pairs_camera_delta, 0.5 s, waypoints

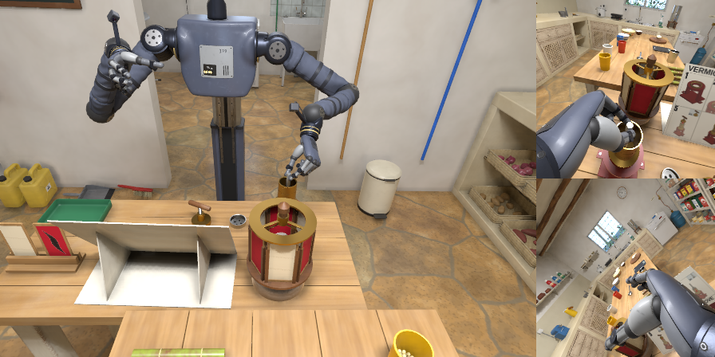R -321 -278 826, 90 34 -28, -43 53 -74, 96, tips 15 -12 123, 21 106 124, 4 106 125, -13 107 122, -28 104 102. L 69 -11 994, -62 78 14, -49 -52 71, 2, tips 15 -34 124, 16 -57 126, 7 -45 63, -10 -42 56, -22 -42 51. Camera 787, 3 -82 -57

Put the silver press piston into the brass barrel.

R: position x=+0 y=+0 z=+0 | L: position x=-1 y=+8 z=+6 rotation rx=+0.0 ry=+0.0 rz=-0.1 grip=-2 thumb thumb_x=+0 thumb_y=+1 thumb_z=+0 index index_x=+0 index_y=-1 index_z=+0 middle middle_x=+0 middle_y=+0 middle_z=+0 ring ring_x=+0 ring_y=+1 ring_z=+0 little little_x=+0 little_y=+0 little_z=+0
